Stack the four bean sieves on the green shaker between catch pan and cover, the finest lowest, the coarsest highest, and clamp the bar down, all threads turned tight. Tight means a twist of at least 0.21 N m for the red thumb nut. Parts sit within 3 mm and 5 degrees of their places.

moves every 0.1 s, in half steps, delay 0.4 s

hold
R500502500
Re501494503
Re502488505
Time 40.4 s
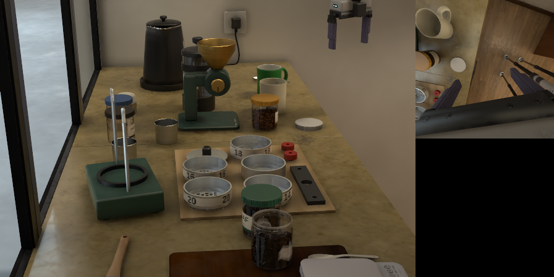C520 R596595703500600502585499552110e678559732

Re502484505
Re502484505
R500500500e503484504
R500498500e503488504
hold
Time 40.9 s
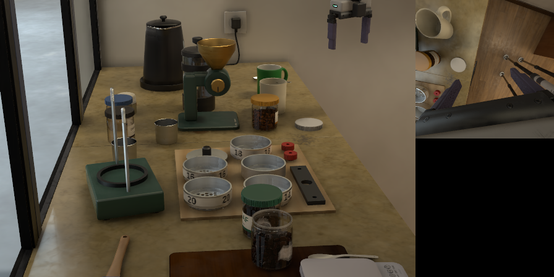C520 R596595704500600503585499552110e679557732

hold
hold
hold
R501500489502494501500
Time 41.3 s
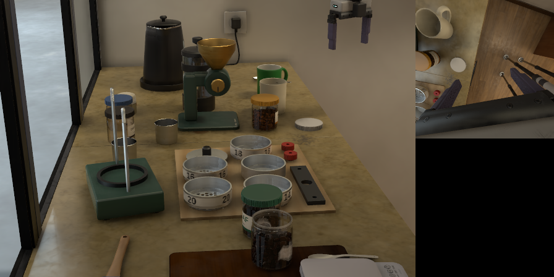C520 R596595704500600503585499552110e679555733

R500502478502488501500
R503504461504480502500
R503506447504472505500e488498498
R502506436505466507500e484496496
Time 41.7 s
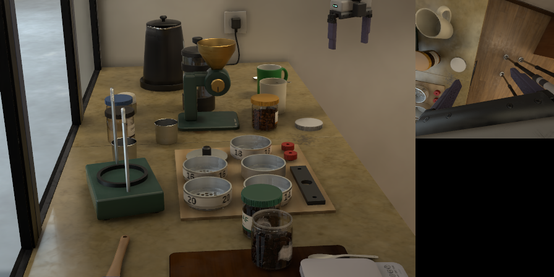C520 R596595703500600503585499553110e679555733

R502504431505464507500e477500497
R502506427505462507500e472500497
R502508427505462507500e471500496
R503506425505462507500e467498494
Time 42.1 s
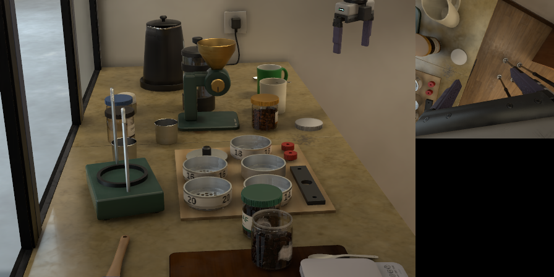C520 R596596692496600506573499568110e676555733

R503506425504462509500e464502495
R502506424503462508500e463502494
R501506426503462508500e459502492
R502506424503462508500e457502491
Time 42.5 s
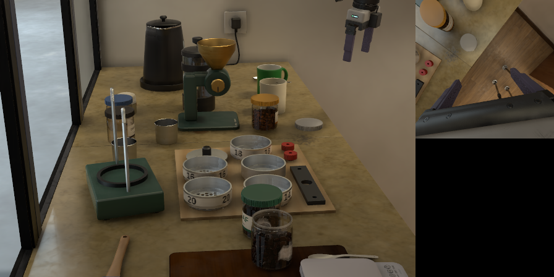C520 R597598677489599508552499586110e670555732

R503506425500462509500e457506491
R503506425500462509500e455504487
R502506424500462509500e452500484
R503506422500462509500e449500480
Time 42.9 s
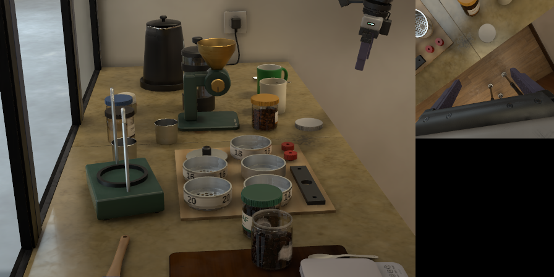C520 R597599661480598507526499597110e661555730

R503506422497462510500e450504478
R503506422497462510500
R504506423497462510500
R505506421497462510500e447506472
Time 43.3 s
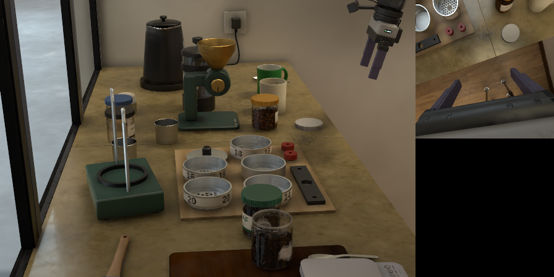C520 R598600645473596501499499600110e651555727

R505506421495462509500e450506471
R504506420495462509500e449506468
R505508421495462509500e449510468
R505506421494462508500e449514464
